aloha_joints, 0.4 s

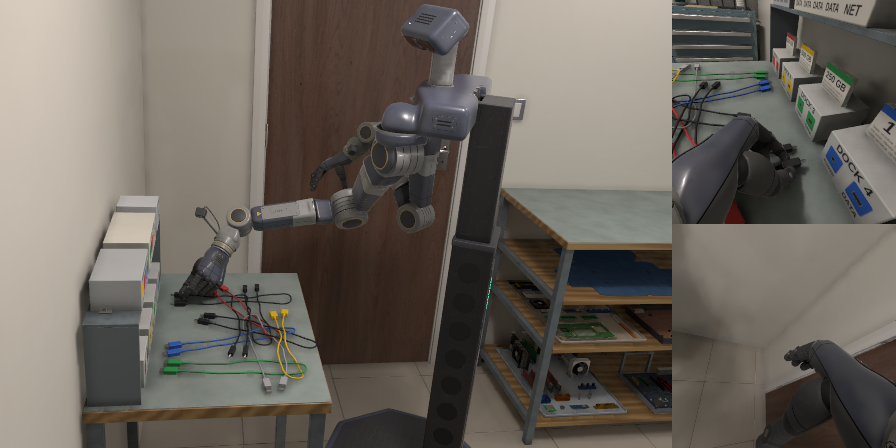R joints 28 5 -4 128 15 -98 -17, 390 -279 133, 0 0 -100, 100 0 0, 96, tips 15 -12 123, 21 106 124, 4 106 125, -13 107 122, -28 104 102. L joints -41 45 80 67 -95 -54 127, 561 374 21, 57 31 -76, 48 -88 0, 0, tips 16 -39 124, 15 -62 125, 7 -44 64, -10 -41 58, -21 -41 52. Torso joints 660. Base. Camera -224 1760 834, 26 -90 -36, -95 -30 8
[-0.709, 0.784, 1.405, 1.178, -1.651, -0.941, 2.213, 0.00, 0.016, -0.039, 0.124, 0.015, -0.062, 0.125, 0.007, -0.044, 0.064, -0.010, -0.041, 0.058, -0.021, -0.041, 0.052, 0.487, 0.090, -0.077, 2.239, 0.254, -1.717, -0.291, 1.00, 0.015, -0.012, 0.123, 0.021, 0.106, 0.124, 0.004, 0.106, 0.125, -0.013, 0.107, 0.122, -0.028, 0.104, 0.102, 0.660, 0.000, 0.000, 0.000]

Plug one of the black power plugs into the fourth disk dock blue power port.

[-0.659, 0.851, 1.348, 1.120, -1.708, -1.012, 2.242, 0.00, 0.017, -0.047, 0.122, 0.016, -0.054, 0.123, 0.007, -0.045, 0.063, -0.011, -0.042, 0.057, -0.021, -0.041, 0.051, 0.486, 0.090, -0.078, 2.238, 0.253, -1.715, -0.291, 1.00, 0.015, -0.012, 0.123, 0.021, 0.106, 0.124, 0.004, 0.106, 0.125, -0.013, 0.107, 0.122, -0.028, 0.104, 0.102, 0.660, 0.000, 0.000, 0.000]
